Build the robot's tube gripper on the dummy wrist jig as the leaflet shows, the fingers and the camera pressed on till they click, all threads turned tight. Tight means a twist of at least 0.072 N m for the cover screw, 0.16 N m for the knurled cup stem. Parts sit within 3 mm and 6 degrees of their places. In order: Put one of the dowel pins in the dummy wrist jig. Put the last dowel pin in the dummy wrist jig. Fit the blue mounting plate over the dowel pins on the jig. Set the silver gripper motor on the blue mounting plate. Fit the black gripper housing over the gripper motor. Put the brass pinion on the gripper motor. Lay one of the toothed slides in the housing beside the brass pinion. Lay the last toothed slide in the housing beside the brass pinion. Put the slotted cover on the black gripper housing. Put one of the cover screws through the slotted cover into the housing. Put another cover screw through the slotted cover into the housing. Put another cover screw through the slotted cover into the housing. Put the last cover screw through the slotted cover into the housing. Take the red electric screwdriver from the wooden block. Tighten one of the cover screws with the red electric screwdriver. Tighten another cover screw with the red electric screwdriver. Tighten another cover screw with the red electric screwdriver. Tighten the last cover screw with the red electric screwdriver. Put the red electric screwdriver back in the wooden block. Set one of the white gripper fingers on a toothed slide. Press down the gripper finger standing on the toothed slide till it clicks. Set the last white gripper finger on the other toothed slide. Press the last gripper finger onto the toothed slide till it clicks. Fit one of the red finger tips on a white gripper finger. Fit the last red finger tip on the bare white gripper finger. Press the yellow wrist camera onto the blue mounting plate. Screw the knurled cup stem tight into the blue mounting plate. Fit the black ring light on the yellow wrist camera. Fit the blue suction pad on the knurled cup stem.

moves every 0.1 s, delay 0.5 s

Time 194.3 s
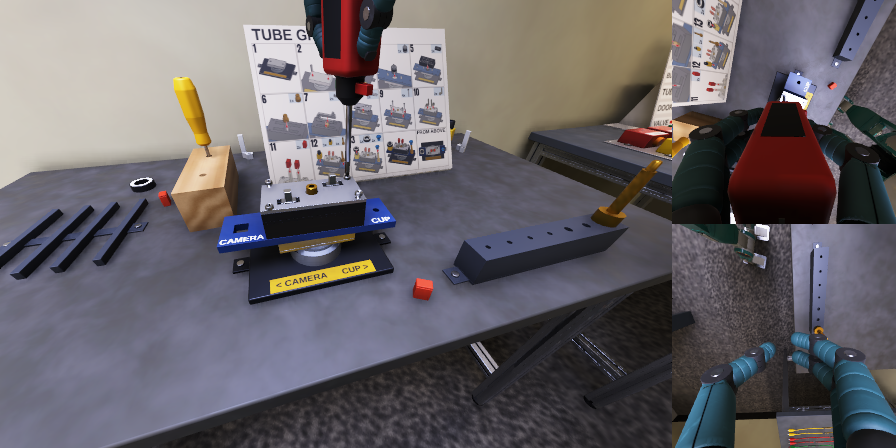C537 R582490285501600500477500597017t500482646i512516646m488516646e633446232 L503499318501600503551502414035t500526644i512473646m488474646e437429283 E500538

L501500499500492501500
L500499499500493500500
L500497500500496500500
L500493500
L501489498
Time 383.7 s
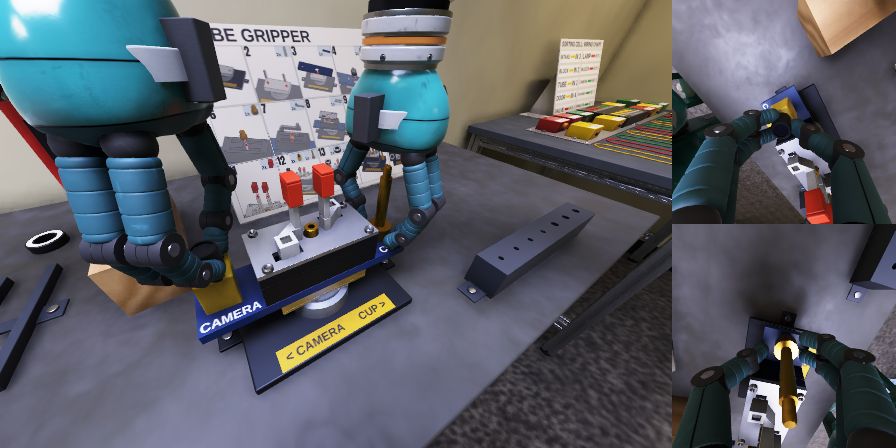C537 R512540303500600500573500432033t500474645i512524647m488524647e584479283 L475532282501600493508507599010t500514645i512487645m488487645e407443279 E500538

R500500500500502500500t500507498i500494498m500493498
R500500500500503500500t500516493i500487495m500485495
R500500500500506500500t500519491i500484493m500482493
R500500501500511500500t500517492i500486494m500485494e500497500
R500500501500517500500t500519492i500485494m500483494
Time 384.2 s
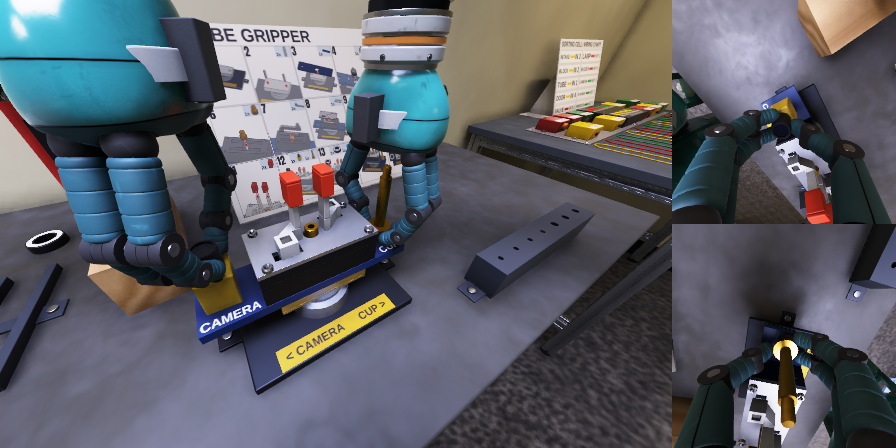C537 R512540303500600500573500431021t500480645i512518647m488519647e584479283 L475532282501600493508507599010t500514645i512487645m488487645e407443279 E500538

R500499501500522500500t500521490i500483493m500481493
R500499500500524500500t500524488i500481492m500479491
R499499500500523500500m500477491
R498499500500521500500i500484493
R498499500500518500500t500523489i500486494
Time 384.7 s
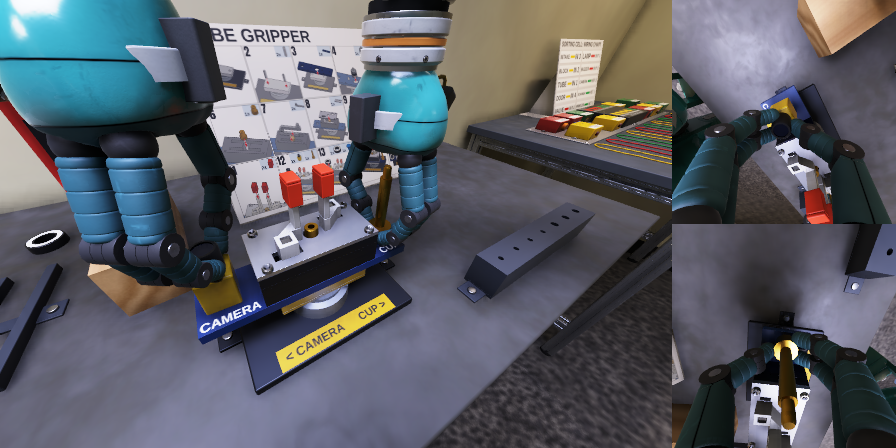C537 R512540303500600500563500422017t500483645i512516646m488517646e584479283 L475532282501600493508507599010t500514645i512487645m488487645e407443279 E500538

R497500499501511501500t500522490i500488495
Rt500520491i500489496m500477491
Rt500519491i500491496
Ri500492496m500478491
Rt500514494i500494497m500484494
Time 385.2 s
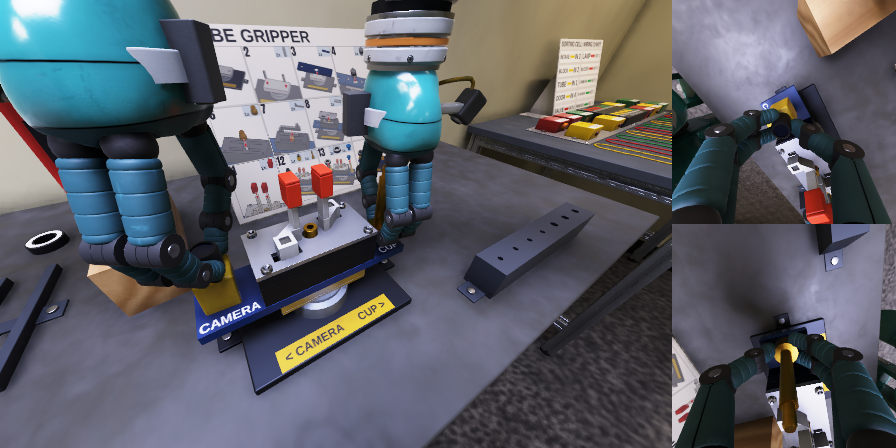C537 R513540303500600499527499404015t500483644i512512645m488519647e584480283 L475532282500600493508507599010t500514645i512487645m488487645e407443279 E500538

R496499499500500500500t500505498i500498499m500494498
R496499499500499500500t500499500i500501500m500501500
Rt500498500i500502500m500502500
R496500499500498501500t500497500i500503500m500503500
R497500499500496501500t500496500i500503500m500503500
R498500499500492500500t500493501i500509500m500505500
R498500500500484500500t500496501i500510500
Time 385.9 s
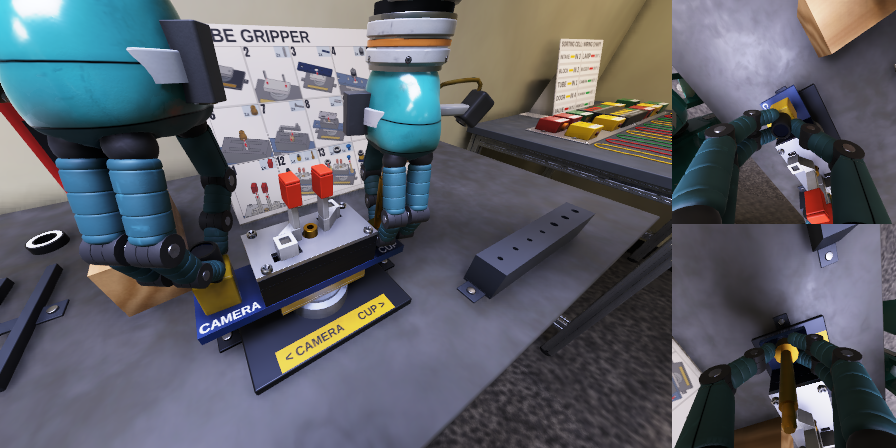C537 R513540303500600500521500402016t500483644i512512646m488520647e585480283 L475532282500600493508507599010t500514645i512487645m488487645e407443279 E500538

R499500500500478500500i500510500m500502499
R500501500500475500500t500499500i500503500m500500499
R500500500500475500500m500499500
R500500500499478500500i500498500
R500500500499482500500
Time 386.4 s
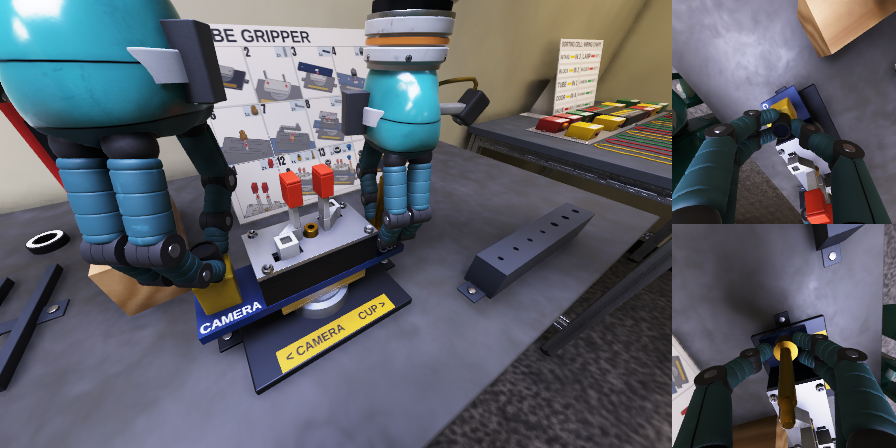C537 R512540303500600500528500404027t500477645i512518646m488524647e584480283 L475532282501600493508507599010t500514645i512487645m488487645e407443279 E500538

R500500500500489500500
hold
R500500500
hold
Rt500504500i500497500m500495499
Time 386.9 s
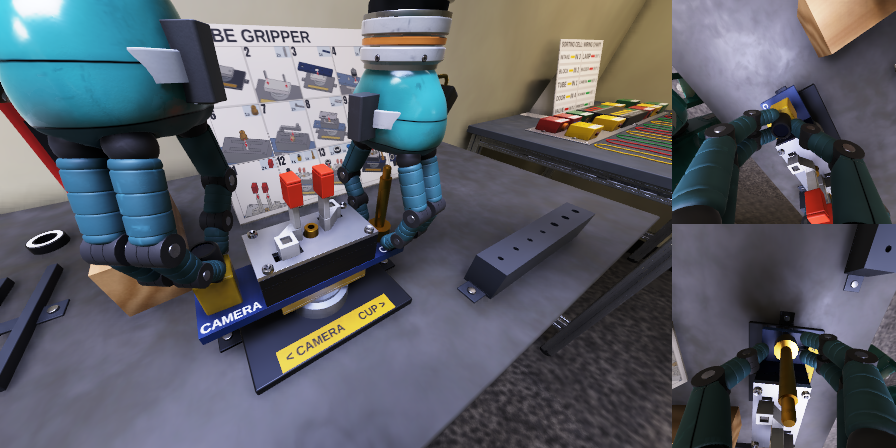C537 R512540303500600500566500425034t500474645i512526646m488525647e584479283 L475532282501600493508507599010t500514645i512487645m488487645e407443279 E500538

Ri500491500m500494499
Rt500504500i500496500m500495500
R500500500500501500500t500504500i500496500m500496500
Rt500504500i500496500m500496500
Rt500504500m500496500
Rt500510496i500493497m500492497
